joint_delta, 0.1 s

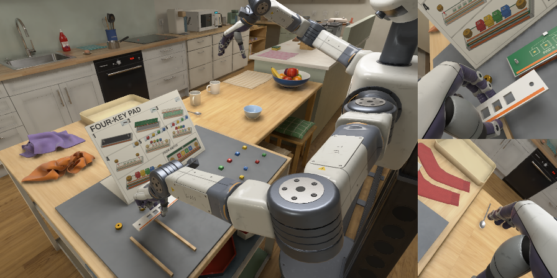R joints 108 29 -75 87 -107 94 -125, 615 -108 402, 0 0 -100, 100 0 0, 96, tips 15 -12 123, 21 106 124, 4 106 125, -13 107 122, -28 104 102. L joints 80 85 -97 94 85 -36 5, 527 505 66, 0 0 -100, -99 11 0, 30, tips 15 -22 124, 24 -67 125, 7 -68 126, -10 -41 60, -22 -40 54. Torso joints 625. Base. Camera 99 828 633, 49 -70 -53, -83 -56 -3

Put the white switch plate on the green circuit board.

R499501500502499499501500 L545454452529428496600485t500493498i500504499m500504499r500501501l500500500 T502
